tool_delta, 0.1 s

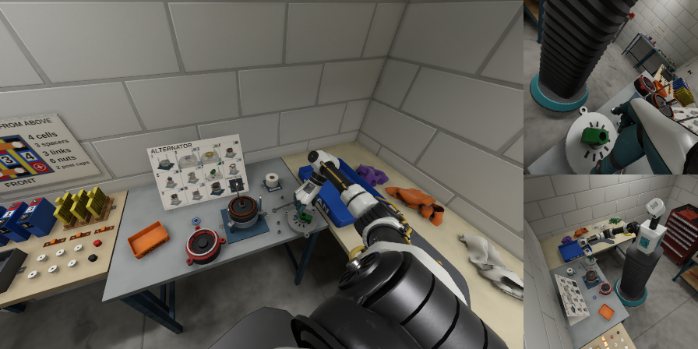R 182 647 494, 0 100 0, -78 0 -63, 71, tips 15 -12 123, 15 103 125, 6 44 74, -10 40 66, -22 39 60. Base. Head -37 41. Camera 733, 0 66 75, 100 0 0

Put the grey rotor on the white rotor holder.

R498508495500500500492t500507502i500493501m500500501r500500500l500500500 B500500500
